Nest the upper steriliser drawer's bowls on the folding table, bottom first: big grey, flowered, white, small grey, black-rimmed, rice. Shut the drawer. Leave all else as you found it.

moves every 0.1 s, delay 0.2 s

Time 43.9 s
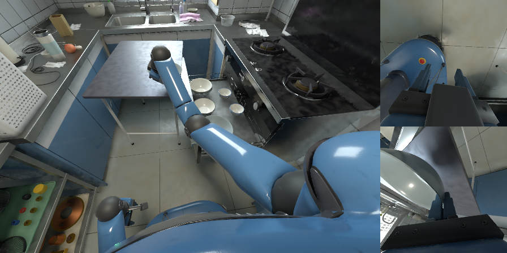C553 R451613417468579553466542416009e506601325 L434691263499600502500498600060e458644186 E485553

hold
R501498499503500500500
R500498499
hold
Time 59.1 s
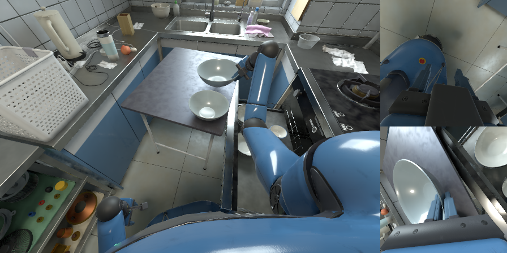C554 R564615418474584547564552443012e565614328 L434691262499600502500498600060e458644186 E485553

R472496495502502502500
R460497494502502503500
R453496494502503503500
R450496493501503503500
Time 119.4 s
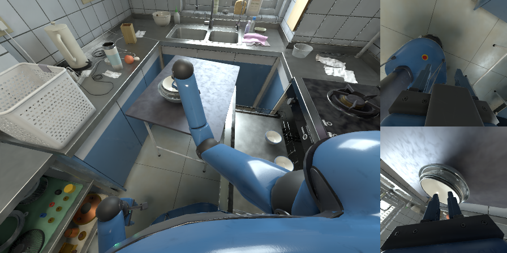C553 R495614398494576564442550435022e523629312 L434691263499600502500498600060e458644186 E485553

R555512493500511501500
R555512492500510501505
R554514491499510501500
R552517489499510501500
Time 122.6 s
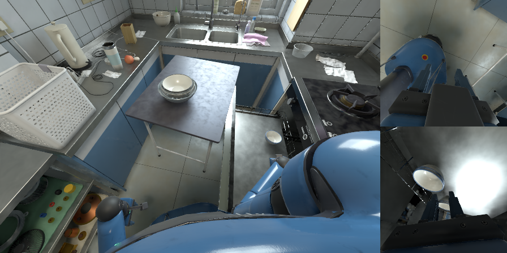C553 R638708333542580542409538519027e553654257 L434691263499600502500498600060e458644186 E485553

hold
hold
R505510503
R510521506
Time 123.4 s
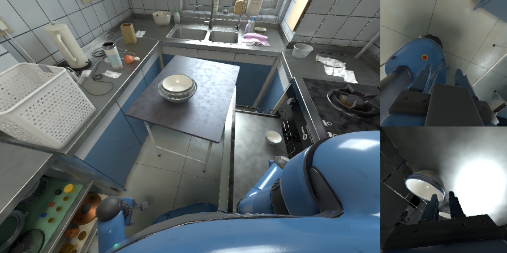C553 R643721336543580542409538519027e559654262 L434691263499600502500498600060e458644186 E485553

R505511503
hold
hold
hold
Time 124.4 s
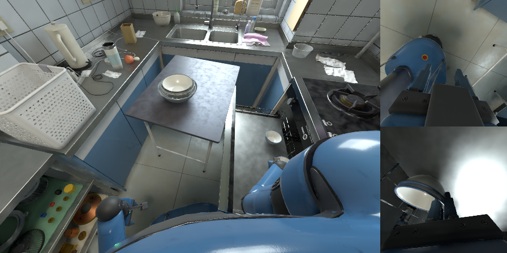C553 R646726338542580542409538520011e563653265 L434691263499600502500498600060e458644186 E485553

R497458502
R495455502
R493453502
R489455502
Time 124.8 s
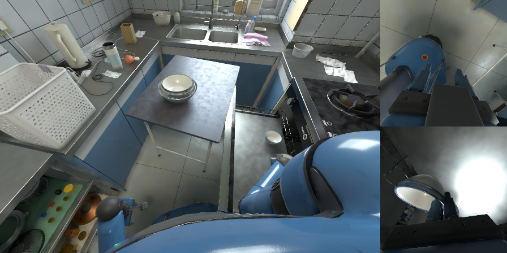C553 R644711338542580542409537520011e559654262 L434691263499600502500498600060e458644186 E485553

R479459504500498500500
R468464506500496500500
R457472508500494499500
R451478510501493499500
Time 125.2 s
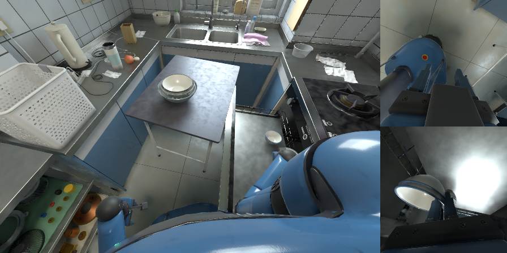C553 R634694340540581543409536517011e554654259 L434691263499600502500498600060e457644186 E485553

R449478511501492499500
R450475512500492500500
R453470513500492500500
R456467514501492500500
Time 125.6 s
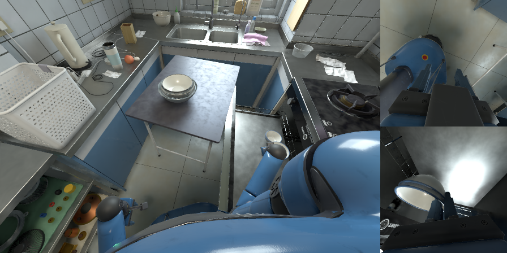C553 R613684344536581547407537507011e548654252 L434691263499600502500498600060e458644186 E485553

R458465514501492499500
R459464515500492499500
R459462516500492500500
R459462517501492500500
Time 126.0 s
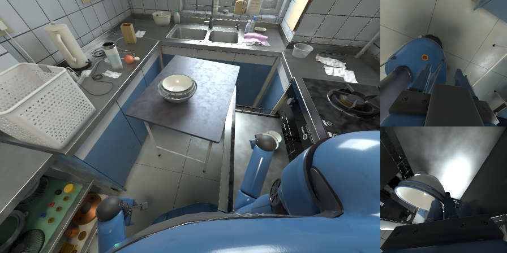C553 R594670350531581551407537497011e549654253 L434691263499600502500498600060e458644186 E485553

R463462521501492499500
R469461527500493500500
R478461534500493500500
R487462540501494499500
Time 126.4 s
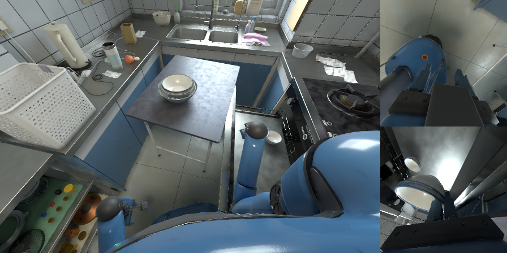C553 R578654359524581554408537487011e551654265 L434691263499600502500498600060e458644186 E485553

R493463543501495499500
R495464543501495500500
R496464543501495500500
R497464543500495499500
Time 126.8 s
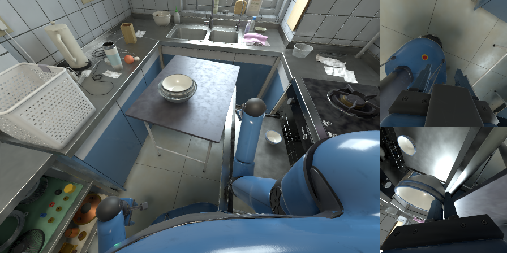C553 R574638378520581556409536479011e554647289 L434691263499600502500498600060e458644186 E485553

R496464543500495499500
R493465542501495499500
R482467538501494499500
R470469533501493499500
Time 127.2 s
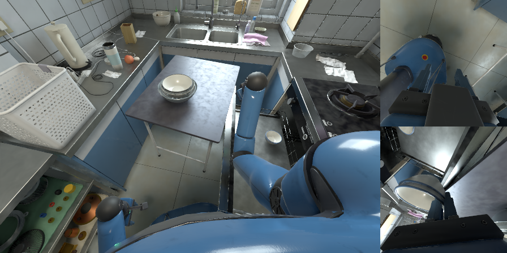C553 R572623397515581557411536472011e556635310 L434691263499600502500498600060e458644186 E485553

R458475523501492500500
R449482513501491500500
R445486508501492499500
R445487506501492499500
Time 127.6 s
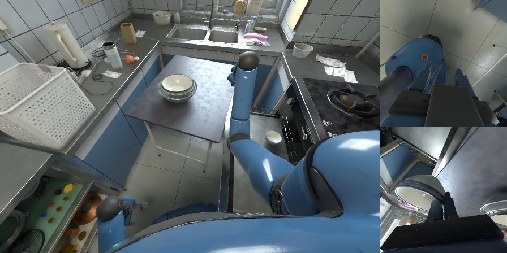C553 R555613408508581558415536462011e550625321 L434691263499600502500498600060e458644186 E485553

R445488506501492500500
R446487506501492500500
R446488505500492500500
R446489505500492500500
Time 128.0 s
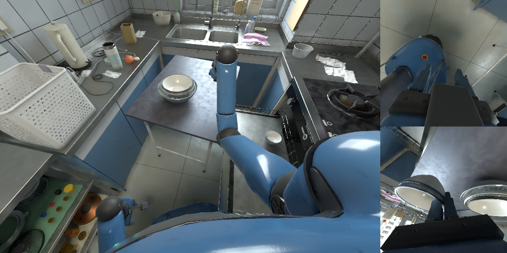C553 R531608411502581559420537452011e538621324 L434691263499600502500498600060e458644186 E485553

R445491506501492500500
R444493506501492500500
R444497506501492500500
R445499506501492500500
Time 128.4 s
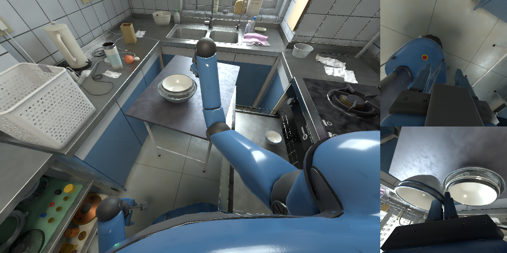C553 R506605414494581559427536443011e527614326 L434691263499600502500498600060e458644186 E485553

R447501506501492500500
R449501506501492500500
R459501505501494500500
R470501503501496500500
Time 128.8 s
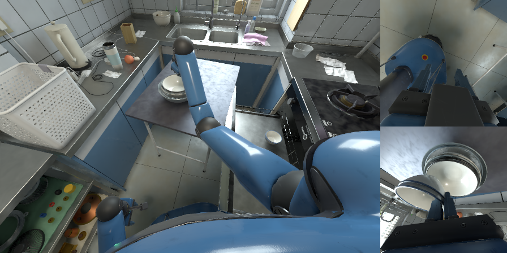C553 R483606417487581558434537434011e516608326 L434691263499600502500498600060e458644186 E485553

R485500501
hold
hold
R501498500500499499500
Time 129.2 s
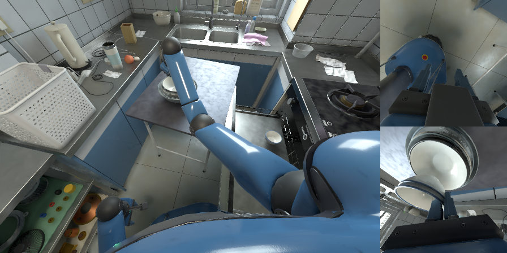C553 R474607418485580557437537432011e513606326 L434691263499600502500498600060e458644186 E485553

hold
hold
hold
hold
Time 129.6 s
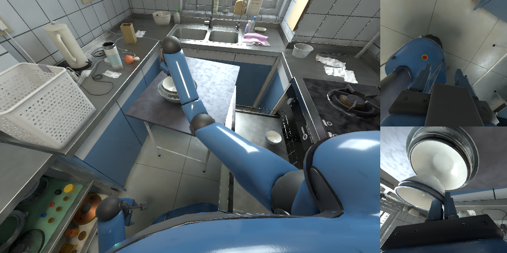C553 R474606418485581557437537431011e513605326 L434691263499600502500498600060e458644186 E485553

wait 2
R499510498501500500500
R499523497
R498531497
R498531497
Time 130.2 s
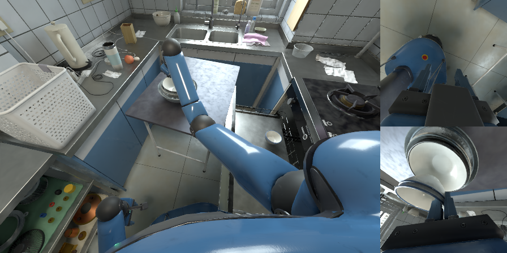C553 R474612418485581557437537431011e514609325 L434691263499600502500498600060e458644186 E485553

R499526497501500499500
R500519498
R500515499
R500514499501500500500
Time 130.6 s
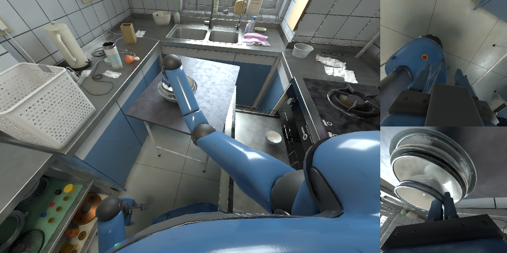C553 R473624417485580558437537431011e515615321 L434691263499600502500498600060e458644186 E485553

R500508499
hold
hold
R500497499501500500512
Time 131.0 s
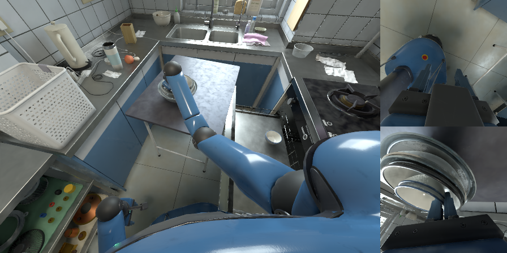C553 R473628417485580558437537432011e515617319 L434691263499600502500498600060e458644186 E485553

R501498500
hold
hold
R500499499500500499500
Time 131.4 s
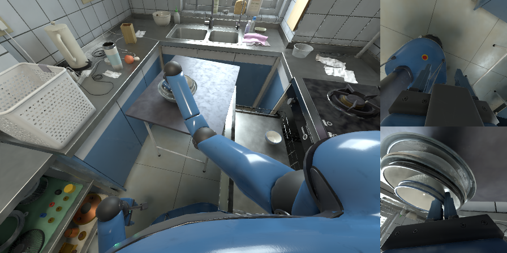C553 R474628417484580558437538432017e516617319 L434691263499600502500498600060e458644186 E485553

hold
hold
hold
R499488494
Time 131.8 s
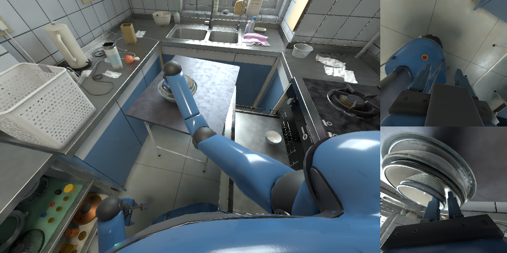C553 R473628417485580558438538432023e515617320 L434691263499600502500498600060e458644186 E485553

R499476488
R499469485
R502470484500501500500
R514478484500502500500
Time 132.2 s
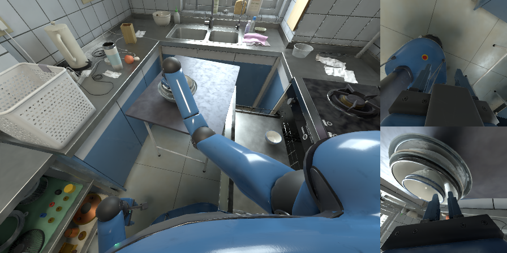C553 R473619413485580558437538432023e514616320 L434691263499600502500498600060e458644186 E485553

R528488485499502500500
R541499488499503500500
R550507490500505500503
R553512491500505500500
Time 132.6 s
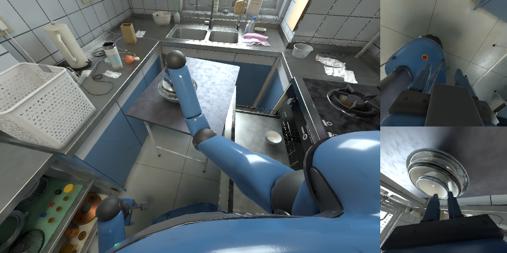C553 R484613406487580559435538434023e518620319 L434691263500600502500498600060e458644186 E485553

R554513491499504500500
R554512491499505500500
R553512491500505499500
R552512491500505499500
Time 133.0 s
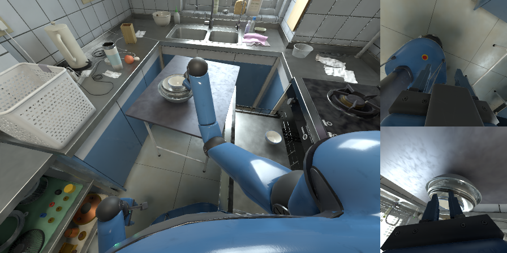C553 R508618402491580559430537439026e530629314 L434691263500600502500498600060e458644186 E485553

R552513490500504500500
R552515490500504500500
R551518491499504500503
R549522492499504500500
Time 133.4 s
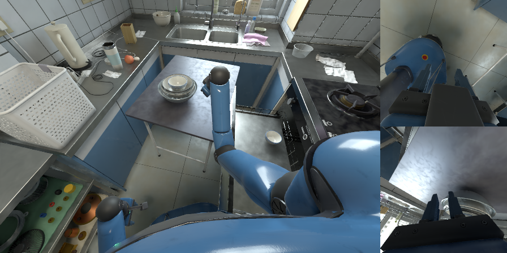C553 R531624397495580560427538443026e541636309 L434691263500600502500498600060e458644186 E485553

R548525492500504500500
R546527491500504500500
R544529491500504499500
R543532492500503499500
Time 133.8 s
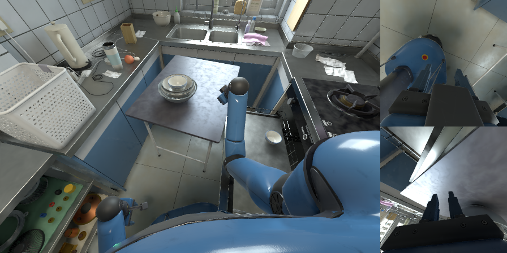C553 R552635394498580560423537448029e551642300 L434691263500600502500498600060e458644186 E485553

R542534492500503500500
R541534492500503500500
R541534492500503500500
R542534492500503500500
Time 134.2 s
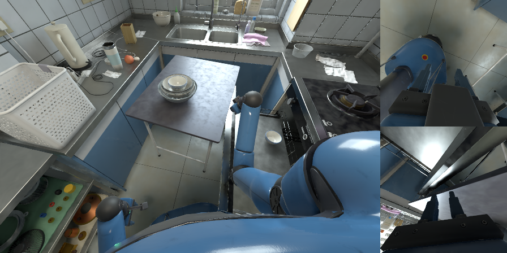C553 R570649390501580560421537451029e557647290 L434691263499600502500498600060e458644186 E485553

R542533492500503500500
R542532492500503499500
R543531492500504499500
R544530492500504500500
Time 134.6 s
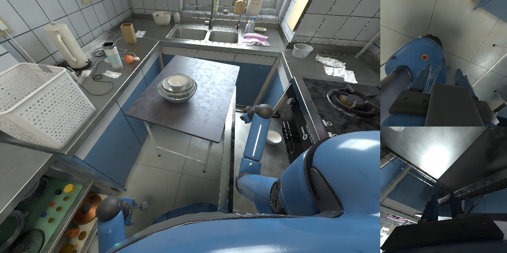C553 R589664387503580560419537454029e561649283 L434691263499600502500498600060e458644186 E485553

R545529493500505500500
R547527493500505500500
R548525493500505499500
R548523493500506499500
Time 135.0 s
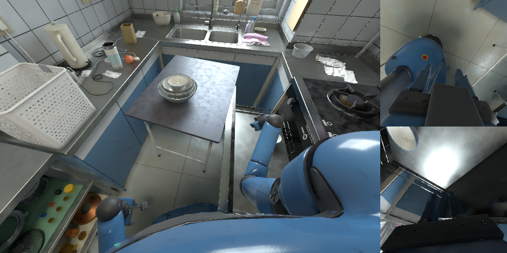C553 R609678383507580559416537460029e565649282 L434691263499600502500498600060e458644186 E485553

R548522494500506500500
R549521494500506500500
R546519494500506499500
R537515495500505499500
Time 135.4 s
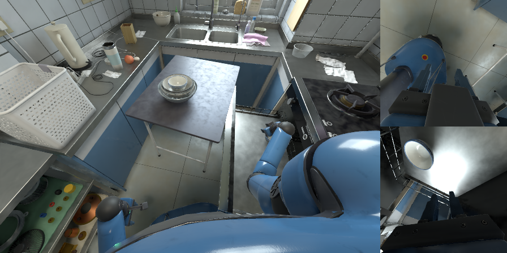C553 R631688380512580558413537467029e573646284 L434691263500600502500498600060e458644186 E485553

R526510496500504500500
R514505498
hold
R500499501
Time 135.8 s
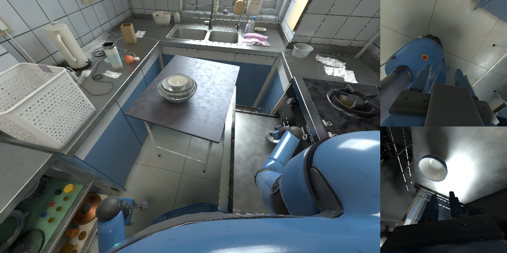C553 R643693379515580558411537472029e579643286 L434691263499600502500498600060e458644186 E485553

hold
hold
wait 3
R499500500
hold
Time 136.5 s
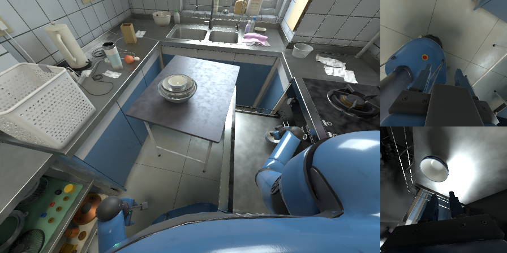C553 R643693379516580558411537472029e579643286 L434691263499600502500498600060e458644186 E485553

hold
hold
R500501500 L500502500
R500508500e500508501 L500508500e500508500
R500517500e500517501 L500516500e500517500
